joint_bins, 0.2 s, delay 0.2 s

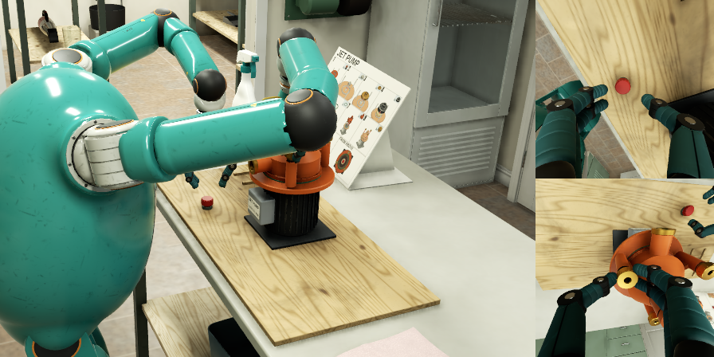R joints 107 66 -69 113 108 -85 -22, 420 -116 235, 9 16 -98, -8 99 15, 20, tips 0 -18 145, 12 19 146, -12 20 147. L joints 100 59 -84 131 -87 78 67, 324 115 84, 0 1 -100, 90 -43 -1, 46, tips 0 32 145, 12 -31 147, -12 -31 147. Torso joints 474. Base. Camera -228 -1359 813, 39 82 -42, 91 -42 4

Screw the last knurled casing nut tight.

137 130 117 129 131 135 209 11 128 128 128 128 128 128 128 128 128 128 128 128 128 128 128 128 94 128 128 128 128 128 128 128 128 128 128 128 128 128
